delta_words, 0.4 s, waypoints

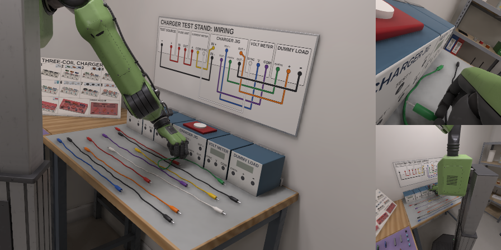R 24 512 1148, 20 98 -3, 69 -16 -70, 0, tips 17 36 105, 19 50 108, 7 45 63, -10 43 56. Base. Camera 536, 3 31 95, 99 -11 0

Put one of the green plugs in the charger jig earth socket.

R right 2 away 1 tipaway 0 open 1t501506497i502492494m500499501r500500500 B500500500
